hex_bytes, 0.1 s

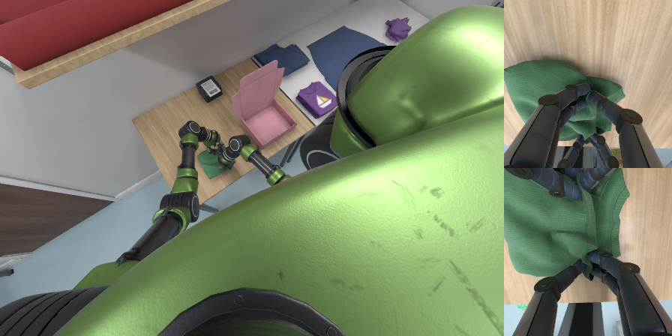R -137 870 303, -12 99 8, 82 5 57, 1, tips 0 -9 147, 12 8 148, -12 9 148. L -197 870 389, 5 99 -11, 87 1 50, 0, tips 0 9 147, 12 -6 148, -12 -6 148. Base. Camera 1700, 0 95 31, 100 0 0

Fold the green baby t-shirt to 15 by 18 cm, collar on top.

8017FC7FE800800800FFF80081D7F980082B7F880082C7F87FC7FA805800800800FFF80077F7C380086F7CE80086B7CF800800800
